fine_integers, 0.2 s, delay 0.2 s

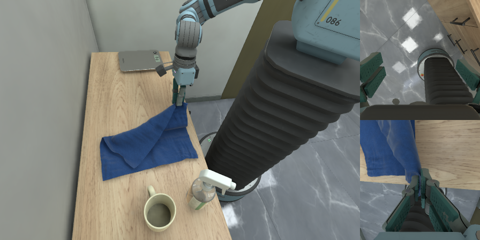R 297 -354 919, 9 6 -99, -75 -65 -11, 2. L 552 212 1004, 0 0 -100, 0 -100 0, 120. Camera 716 -206 1374, -59 -18 -79, -44 89 13
29736,-35424,91874,-27747,12613,-940,215,55195,21221,100418,31404,21,-30,12000

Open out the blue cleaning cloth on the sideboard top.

24503,-40122,86974,-28042,12685,-601,255,55200,21199,100441,31419,25,-11,11999
